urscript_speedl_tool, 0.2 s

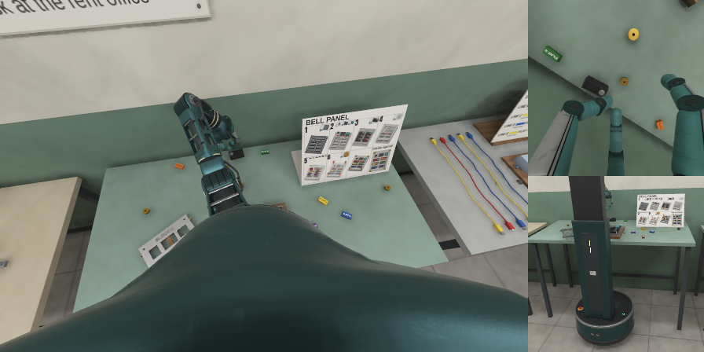R -157 639 470, 0 100 0, -95 0 -31, 56, tips 0 -15 152, 70 40 153, -12 7 152. Base. Head -7 62. Camera 1636, 0 88 47, 100 0 0

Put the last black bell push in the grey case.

speedl(in_tool([0.002, -0.001, 0.101, 0.00, 0.00, 0.00]), a=5)
rq_move(159)
set_thumb([0.000, 0.000, 0.000])
set_index([0.000, 0.000, 0.000])
set_middle([0.000, 0.000, 0.000])
set_base([0.000, 0.000, 0.00])
set_head([0.00, 0.00])
